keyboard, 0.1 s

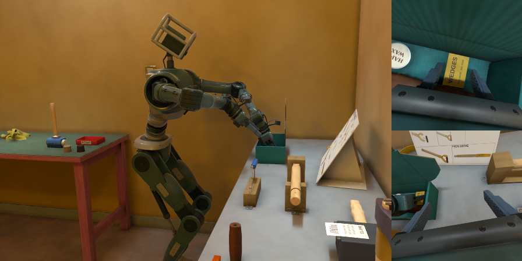R 276 341 1646, 73 68 -8, -9 -1 -100, 110. L 406 495 1836, 47 87 -12, -24 0 -97, 59. Base. Camera 533, -1 19 98, 100 3 0

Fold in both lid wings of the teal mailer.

R> d11 r2 w6 q2 L> a5 r20 w2 z4
